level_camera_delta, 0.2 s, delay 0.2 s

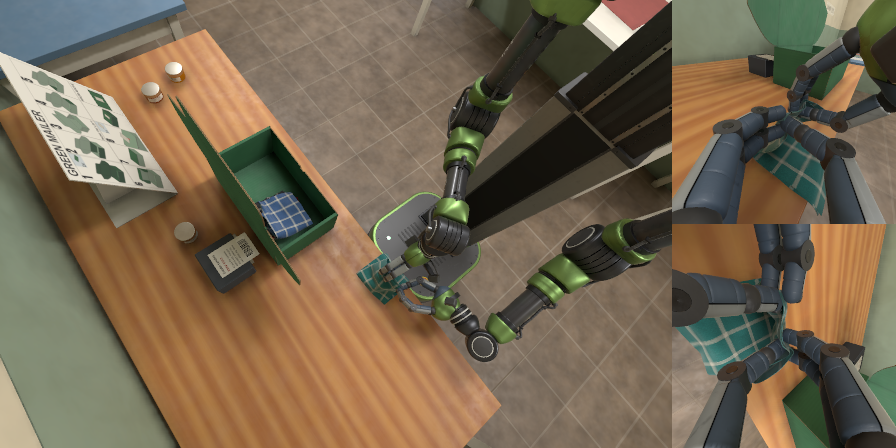R 245 849 150, -56 75 -35, -64 -66 -39, 0, tips 0 -5 147, 12 6 148, -12 6 148. L 284 843 105, -93 17 32, 33 0 95, 0, tips 0 5 143, 12 -6 145, -12 -5 145. Base. Camera 934, 11 94 32, 99 -12 0

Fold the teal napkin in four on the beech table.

R524521516494495509501t500512494i500489495m500490496 L526523518t500497499i500504499m500502499
